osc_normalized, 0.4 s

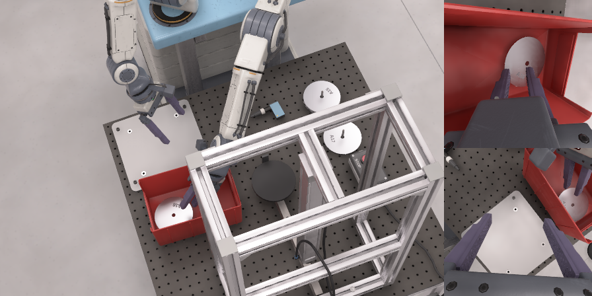R 576 -294 181, 27 28 -92, 73 -69 0, 80. L 745 -318 60, 4 -50 -87, 6 -86 50, 24. Camera 1495 -350 1850, -44 8 -90, 33 94 -7

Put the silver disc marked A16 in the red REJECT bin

[0.000, 0.000, 0.000, 0.000, 0.000, 0.000, -1.00, 0.003, -0.037, 0.504, 0.004, -0.003, 0.001, -0.58]
